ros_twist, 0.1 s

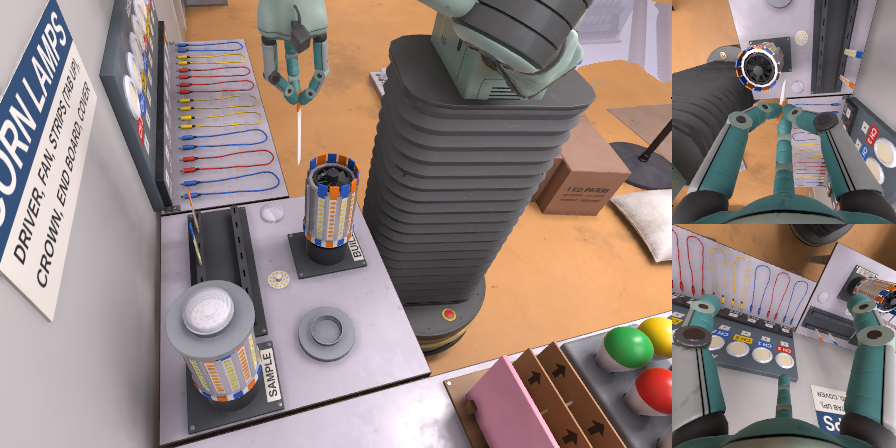R 521 -22 1239, 0 0 -100, 0 100 0, 142, tips 0 -82 147, 71 41 147, -71 41 147. L 441 287 1135, -4 2 -100, 81 58 -2, 0, tips 0 5 147, 8 -6 147, -7 -3 146. Base. Camera 450 822 1449, -11 -66 -75, -99 9 7

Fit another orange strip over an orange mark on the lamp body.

right_twist: {linear: {x: 0.000, y: 0.000, z: 0.000}, angular: {x: 0.00, y: 0.00, z: 0.00}}
right_gripper: {position: 0.142}
right_thumb: {thumb_x: 0.000, thumb_y: 0.000, thumb_z: 0.000}
right_index: {index_x: 0.000, index_y: 0.000, index_z: 0.000}
right_middle: {middle_x: 0.000, middle_y: 0.000, middle_z: 0.000}
left_twist: {linear: {x: -0.017, y: -0.006, z: -0.009}, angular: {x: -0.04, y: 0.07, z: 0.18}}
left_gripper: {position: 0.009}
left_thumb: {thumb_x: 0.000, thumb_y: 0.000, thumb_z: 0.000}
left_index: {index_x: 0.000, index_y: 0.000, index_z: 0.000}
left_middle: {middle_x: 0.000, middle_y: 0.000, middle_z: 0.000}
cmd_vel: {linear: {x: 0.000, y: 0.000}, angular: {z: 0.00}}
